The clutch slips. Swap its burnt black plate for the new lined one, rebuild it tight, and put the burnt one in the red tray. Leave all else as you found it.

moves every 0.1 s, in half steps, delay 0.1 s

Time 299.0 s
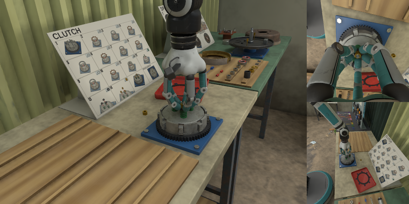C527 R516574392500600500468500595021t500481647i517494646m511515646r490515647l483495646e573433361

R503500499500394500500
R503498499500394500500
R502496501500394500500
R502498501500394500500
R502498501500394500500
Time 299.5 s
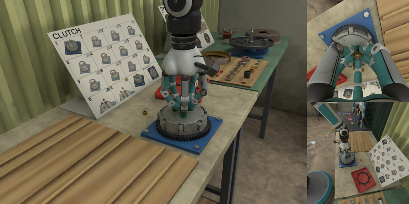C527 R515574392500600500403500526021t500481647i517494646m511515646r490515647l483495646e573433361

R502498501500394500500
R502498501500394500500
R504498501500394500500
R504498501500394500500
R502498501500394500500
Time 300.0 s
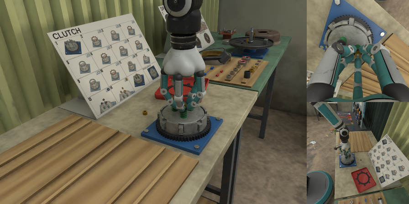C527 R515574392500600500424500435021t500481647i517494646m511515646r490515647l483495646e573433361

R502500501500394500500
R502500501500394500500
R502498501500400500500
R503498499500434500500
R503498499499474502500
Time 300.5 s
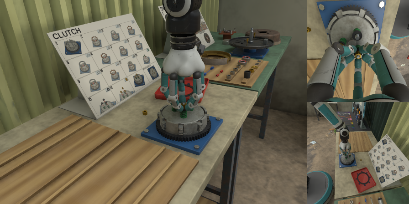C527 R515574392500600500511500401021t500481647i517494646m511515646r490515647l483495646e573433361

hold
hold
R504498501500502500500t500501500i499500500r500499500
R504498501500504500500t500505500i496501500m498497500r502496500l504501500
R504498501500510500500r503496500
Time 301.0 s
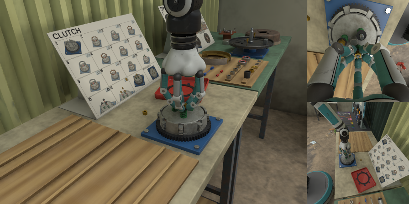C527 R515574392500600500522500402021t500482647i517494646m511515646r490515647l483495646e573433361

R502498501500520500500t500505500i496502500r503496500l504501500
R502498501500538500500t500501500i496502500m498497500r503496500l505501500
R502498501500558500500i495502500m498497501r500499500l500499500
R504498501500580500500t500502499i499500499m499500500r501498499l501500499
R502498501500598500500t500508496i491503494m495494495r506490493l509503494
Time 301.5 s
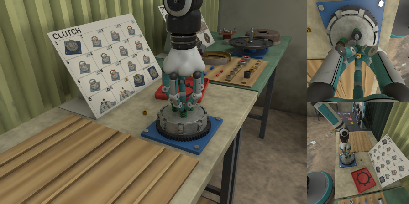C527 R516574392500600500494500400013t500485647i513496648m509511647r492512648l486496647e573433361

R502498501500606500500t500513493i484506489m490487489r511483488l518506489
R502498501500606500500t500516490i479508485m486482485r515479483l522507486
R502498501500606500500i479509485r514480484
R502498501500608500500m486484486r513480485l520506487
R502498501500608500500r512480485
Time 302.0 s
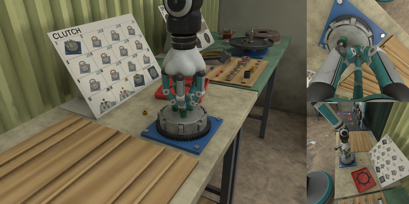C527 R516574393500600500416500446010t500488646i512495646m509510646r494511646l489497646e573433361

R502498501500606500500i480510485l519505487
R502498501500606500500
R502498501500608500500
R502498501500608500500
R502498501499606502500i481511486m485484486l519504488
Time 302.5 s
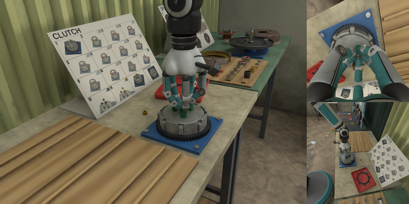C527 R516574392500600500409500541010t500488646i511494646m509510646r494511646l489497645e573433361

R502498501499606502500
R502498501500608500500i481513486m484485486l519503488
R502498501500608500500
R501498503500608500500r509479486l520500488
R501498503499608502500
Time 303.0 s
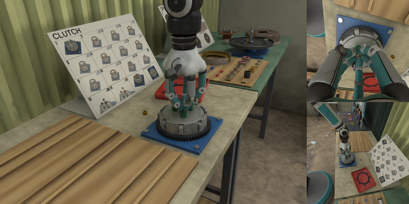C527 R516574392500600500483500599010t500488646i512494646m509510646r496512646l488499645e573433361

R501498503499608502500i481515486r508478486l520498488
R501498503500606500500t501516490i481516484
R504498501500606500500t501516490i482512485m484488487r506477485l523495486
R504498499500602500500t501516490i482512486m484490488r504477486l525492486
R504498499499596502500t501516491m483491489r502476486l526489486
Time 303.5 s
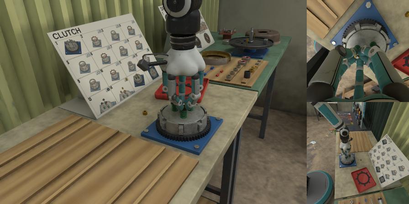C527 R515574393500600500572500569008t500488646i511496646m509506645r499513646l486502646e573433361

R503498499499588502500t501516490i483513486m483492489l526485485
R503498499500578500500t501516490m483493490r501475486l527482485
R503496497500564500500
R501496496499548502500t501517489i483513486m484495491r498475487
R499496496499526502500t501518489i480505486m485497492r496478489
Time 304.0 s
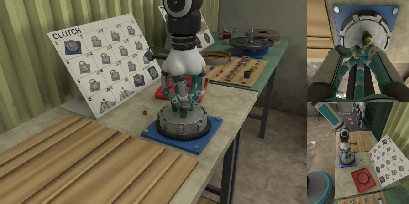C527 R516575393500600500600500503008t500486647i511498645m508506644r501511645l486506645e573433361

Rt501519488m488488488r495481491
Rt501520488i481508486r507481486l522480488
Ri480506486r508481486l521480489
R502500501500500500500
hold
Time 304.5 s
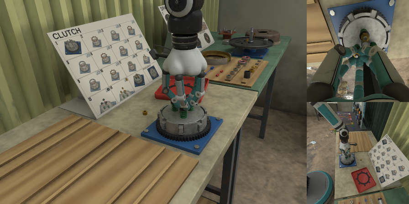C527 R516574393500600500600500491008t500485647i512497646m509507644r499510645l487504645e573433361

hold
hold
R502498501
hold
Rt501521488l520486490
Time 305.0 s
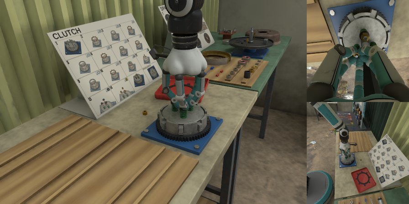C527 R516574393500600499600500492008t500484647i512496646m509506644r498510645l488502645e573433361

Ri480507486m488488489r507482487
R502498501i481507486m489488489r506482487
Rt500521487m488488489
hold
Rm487488489r505482487l519487491
Ri483507487m487489490r505483488l519489491
Rt500510495i493503495m493494496r500492495l508498497
Rt500499500i504500500m499500500r496500500l501500500
Ri504500500r496500500l500499500
Rt500499500i504500500m499500499r496500500l499498500
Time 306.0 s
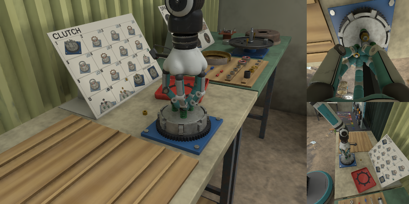C527 R516574393500600500600500492010t500483648i514495646m509507645r497511645l487502645e573433361

Ri503501500m499501499
Rt500499499i503500500m500501499r497500499l499498499
Rt500496499i503499500m502504499r496502500l498498499
Rt500495499i502499500m503504499
Rt500498500m502503501r496503501l499498500
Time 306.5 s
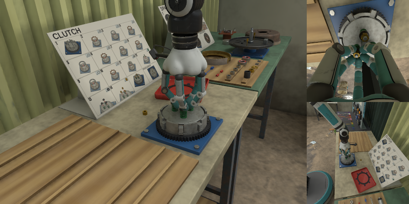C527 R516574393500600500600500492015t500480647i519495646m510509644r493512644l484500645e573433361

Rt500501500m501503502r496503501l499497501
R500490500i500500501m500503503r496503501l498496501
R498474499m500503502l498496501
R492460504502488501500m500503501r499501501
R488454513502468501500t500501500
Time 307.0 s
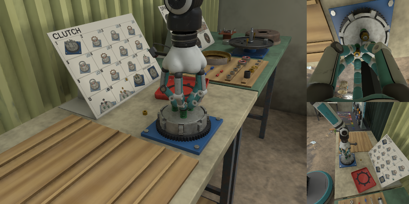C527 R516572393500600500600500492024t500479647i520494647m512514646r487516646l482496646e574432361

R474464530500442500500
R457484550498418499500l500499500
R443508564498406499500
R435526574499404502500i499500500r501500500
R435538576499404502500
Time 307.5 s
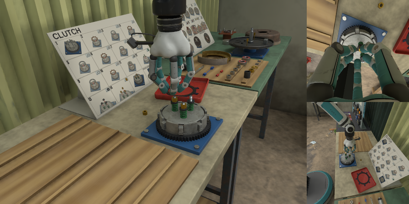C527 R507566402500600500588500547024t500480647i520494647m512516646r487516647l481494646e572435364

R433546574501404503500
R442550566501408503500
R454548553502412501500
R468540536502430501500
R481532519501452503500
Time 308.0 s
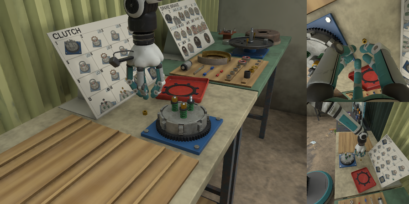C527 R490579420501600500522500598024t500480647i519494647m512516646r488516647l481494646e560456375

R493520508501474503500
R501508504
hold
R502498501500500500500
hold
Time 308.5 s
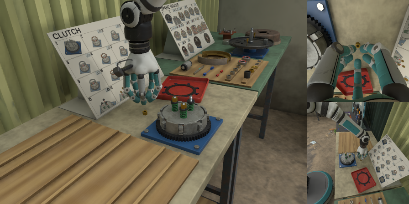C527 R488584423500600500499500600024t500480647i519494647m512516646r488516647l481494646e558462377

hold
R503506499
R503522499
R502538501
R502546501
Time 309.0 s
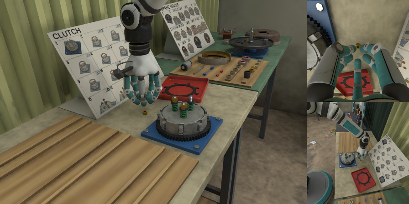C527 R488586423500600500499500600024t500480647i519494647m512516646r488516647l481494646e557464377

R503540499
R503526499
R502512501
hold
hold
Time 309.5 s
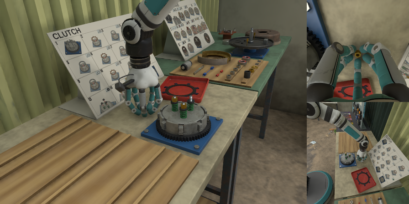C527 R487595423500600500499500600024t500480647i519494647m512516646r488516647l481494646e555469379

hold
hold
R503498499
R501498498
R501498498
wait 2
Rt500501500i499500500
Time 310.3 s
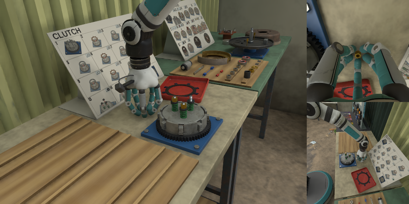C527 R487595423500600500499500600024t500480647i519494647m512516646r488516647l481494646e555469379

Rt500505500i496501500m498497500r502497500l503501500
Rt500506500i495501500m497496500r503496500l504501500
Rt500506500i495502500r503496500l504501500
Rt500506500i494502500m497496500r503496500l505502500
Rt500506500i494502500m497496500r503496500l504502500
Rt500501499i494502499m497496500r500499499l505502500
